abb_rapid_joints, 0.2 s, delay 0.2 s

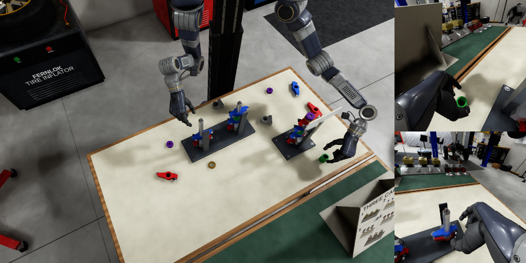R joints 23 -5 8 132 29 -90 9, 384 -240 200, 17 44 -88, 94 -35 0, 33, tips 15 14 124, 15 80 126, 6 43 74, -10 40 66, -21 39 60. L joints 49 47 -40 44 72 -68 -35, 580 351 67, -9 -46 -88, -98 19 0, 30, tips 15 -16 125, 15 -78 126, 6 -44 74, -10 -40 66, -22 -39 60. Torso joints 636. Base. Camera 962 -271 1094, -49 5 -87, 13 99 -2
T_ROB_R: MoveAbsJ [23.2,-4.9,7.9,131.7,29.5,-89.9,9.2], vmax, fine, tool0;
T_ROB_R: g_MoveTo 32.8;
T_ROB_R: Set_thumb [14.7,13.5,124.0];
T_ROB_R: Set_index [14.8,79.5,125.6];
T_ROB_R: Set_middle [6.3,43.2,73.9];
T_ROB_R: Set_ring [-9.7,40.1,65.9];
T_ROB_R: Set_little [-21.4,38.7,59.5];
T_ROB_L: MoveAbsJ [48.9,46.5,-39.7,43.9,71.9,-68.0,-35.1], vmax, fine, tool0;
T_ROB_L: g_MoveTo 29.8;
T_ROB_L: Set_thumb [15.3,-16.0,124.6];
T_ROB_L: Set_index [14.5,-77.9,125.8];
T_ROB_L: Set_middle [6.4,-43.6,73.8];
T_ROB_L: Set_ring [-10.0,-40.1,66.1];
T_ROB_L: Set_little [-21.7,-39.1,59.9];
Set_torso [636.2];
Set_base [0.0,0.0,0.0];

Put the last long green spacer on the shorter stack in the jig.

T_ROB_R: Set_thumb [14.8,13.5,124.0];
T_ROB_R: Set_index [14.9,79.2,125.6];
T_ROB_R: Set_middle [6.3,43.3,73.7];
T_ROB_R: Set_ring [-9.7,40.2,65.7];
T_ROB_R: Set_little [-21.0,39.0,59.7];
T_ROB_L: MoveAbsJ [48.8,46.0,-39.6,43.4,71.9,-67.4,-35.9], vmax, fine, tool0;
T_ROB_L: g_MoveTo 29.7;
T_ROB_L: Set_thumb [15.2,-15.9,124.6];
T_ROB_L: Set_index [14.5,-77.1,125.7];
T_ROB_L: Set_middle [6.4,-43.2,73.5];
T_ROB_L: Set_ring [-10.0,-40.1,66.2];
T_ROB_L: Set_little [-21.5,-39.1,59.9];
Set_base [-0.2,-0.1,0.0];
